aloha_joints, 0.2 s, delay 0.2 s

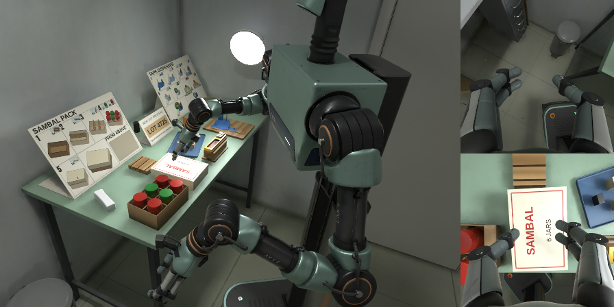R joints -20 44 125 21 -83 145, 398 -401 116, 34 -21 -92, -52 -85 0, 58, tips 0 -38 145, 12 37 147, -12 38 146. L joints -10 19 133 18 -86 96, 460 260 187, 57 -8 -82, -14 -99 -1, 50, tips 0 34 145, 12 -32 146, -12 -33 147. Torso joints 756. Base. Camera 412 748 847, -17 -83 -54, -99 16 6
[-0.174, 0.334, 2.325, 0.310, -1.498, 1.675, 0.39, 0.000, 0.034, 0.145, 0.012, -0.032, 0.146, -0.012, -0.033, 0.147, -0.347, 0.763, 2.188, 0.370, -1.452, 2.533, 0.46, 0.000, -0.038, 0.145, 0.012, 0.037, 0.147, -0.012, 0.038, 0.146, 0.756, 0.000, 0.000, 0.000]

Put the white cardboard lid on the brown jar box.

[-0.174, 0.334, 2.326, 0.310, -1.498, 1.675, 0.39, 0.000, 0.034, 0.145, 0.012, -0.032, 0.146, -0.012, -0.033, 0.147, -0.348, 0.751, 2.178, 0.360, -1.442, 2.522, 0.49, 0.000, -0.042, 0.146, 0.012, 0.041, 0.148, -0.012, 0.041, 0.147, 0.756, 0.000, 0.000, 0.000]
